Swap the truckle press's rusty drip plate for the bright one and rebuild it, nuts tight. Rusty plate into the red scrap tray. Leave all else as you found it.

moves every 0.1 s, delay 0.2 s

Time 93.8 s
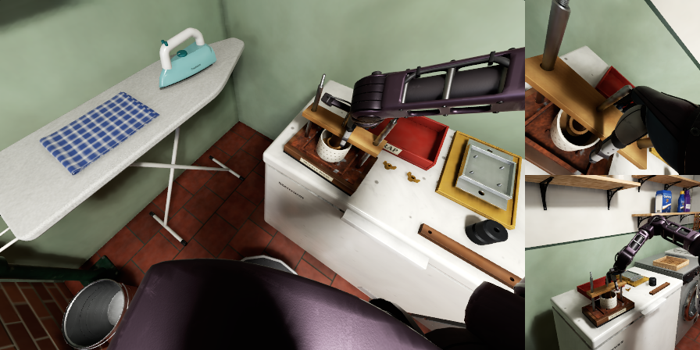C560 R560599341500600500565500576081t513493604i517586605m503586605r489586602l477583588e588521283 E515560

Rt500511500i500490500m500489500r500489500l499488501
Rt500513500i500489500m500488500r500489500l499497500
Rt500513500i500489500m500488500r500489500l499506498
Rt500506500i500499500m500499500r500500499l500506499
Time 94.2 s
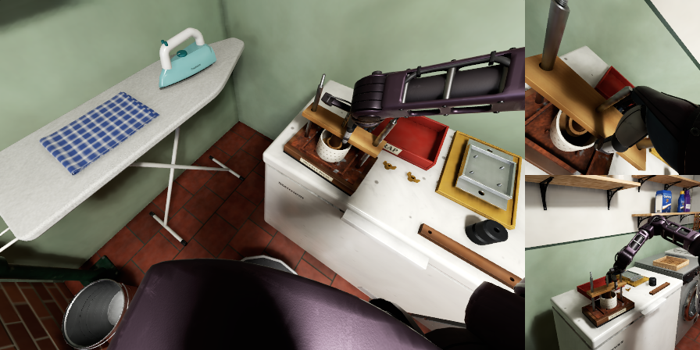C560 R560599341500600500565500576054t513506605i517573606m503573606r489573603l477568593e588521283 E515560

R498500499t501520498i500493500m500497499r501499499l500503499
Rt502533493i500487499m500494498r501497499l500499500
Rt502535491i500484498m500491498l500499500
R499499500i500482498m500489498l500498500
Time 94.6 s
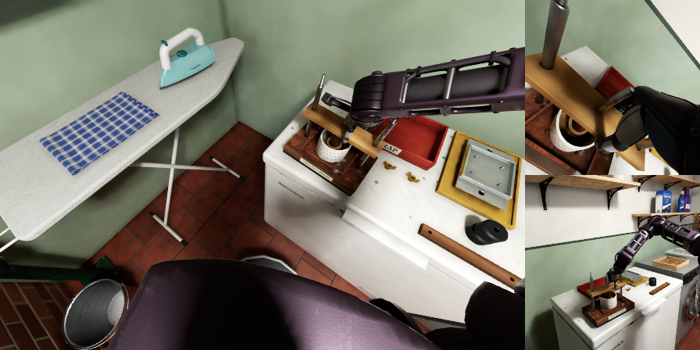C560 R560599341500600500565500576051t513508605i518572606m503572606r489572602l477572592e588521283 E515560

R499494500
R499487500i499481498
R499477500r500494500l500499500
R499470499
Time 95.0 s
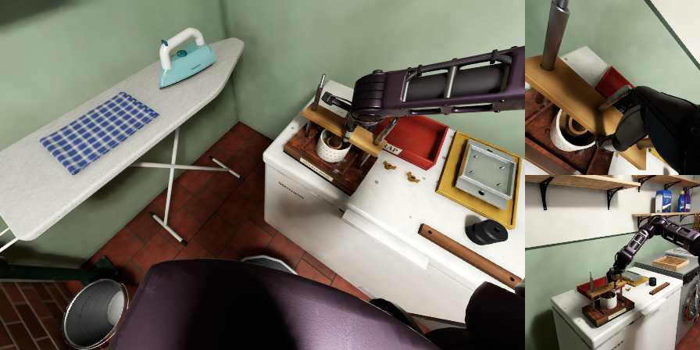C560 R560598341500600500565500576050t513509605i518572606m503572605r490573602l477570592e588520283 E515560

R499467499
R499466499500501500500e499481489
R498466500e498481489
R498466500e498483489
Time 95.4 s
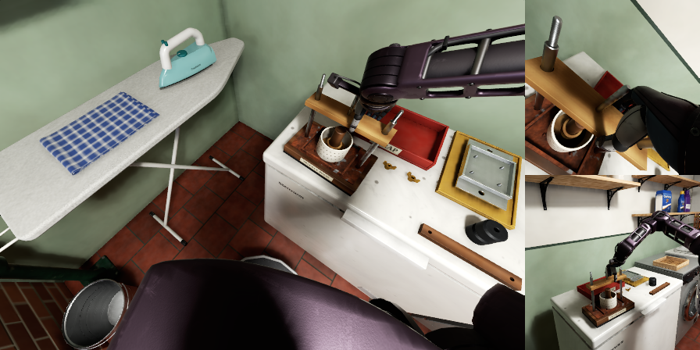C560 R560587341500600500564500576050t513509605i517572606m503572605r489572602l477570592e588515280 E515560

R499467499e499486489
R499467499e499486489
R499471499
R499477500
